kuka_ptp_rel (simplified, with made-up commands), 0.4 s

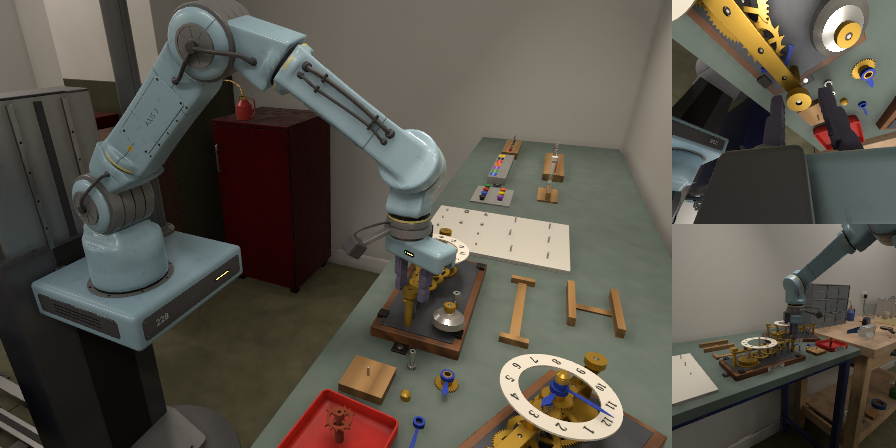R joints 4 40 14 87 -28 63 -68, 630 48 96, 0 -1 -100, 90 -43 1, 34. Torso joints 534. Base. Camera 781 -530 461, -39 83 -41, 91 42 0

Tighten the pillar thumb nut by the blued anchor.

PTP_REL {A1 7.56, A2 1.48, A3 10.50, A4 0.23, A5 -9.27, A6 1.74, A7 -42.09}
